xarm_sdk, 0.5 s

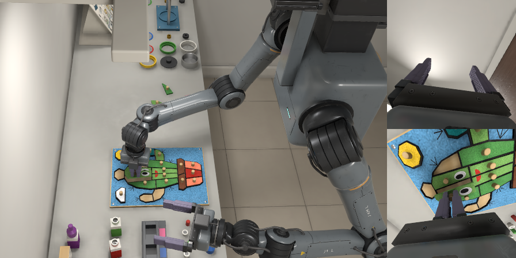R 501 -105 53, 0 0 -100, -99 17 0, 11. L 428 296 399, 97 -26 -3, 26 97 0, 94. Base. Camera 486 907 1470, -11 -65 -75, -99 8 8
right.set_servo_cartesian([501.4, -105.1, 53.5, 179.9, -0.1, -99.6])
right.set_gripper_position(97)
left.set_servo_cartesian([427.9, 295.9, 398.8, -173.6, 88.2, 171.5])
left.set_gripper_position(850)
base.move(0.0, 0.0, 0.0)

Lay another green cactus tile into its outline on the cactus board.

right.set_servo_cartesian([501.2, -106.7, 39.8, 179.9, -0.1, -99.6])
right.set_gripper_position(0)
left.set_servo_cartesian([427.7, 295.8, 398.7, -173.7, 88.1, 171.4])
